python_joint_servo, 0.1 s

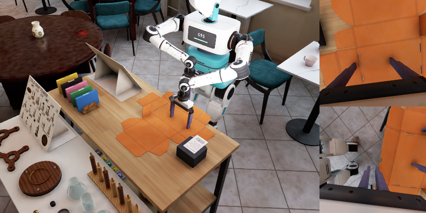R joints 96 2 -110 106 90 -69 20, 317 48 847, 1 0 -100, 99 -12 1, 19. L joints 93 27 -115 88 90 -64 55, 507 133 816, 8 -1 -100, -12 -99 0, 127. Torso joints 362. Base. Camera 1512 819 1943, -59 -49 -64, -65 76 1
right.servo_j([1.673, 0.027, -1.921, 1.844, 1.566, -1.209, 0.352])
right.gripper.move(0.019)
left.servo_j([1.625, 0.463, -2.016, 1.543, 1.566, -1.110, 0.962])
left.gripper.move(0.127)
torso.move(0.362)
base.move(0.000, 0.000, 0.000)

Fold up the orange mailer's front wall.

right.servo_j([1.628, 0.019, -1.940, 1.844, 1.543, -1.185, 0.367])
left.servo_j([1.613, 0.430, -2.038, 1.526, 1.542, -1.119, 0.992])
left.gripper.move(0.128)
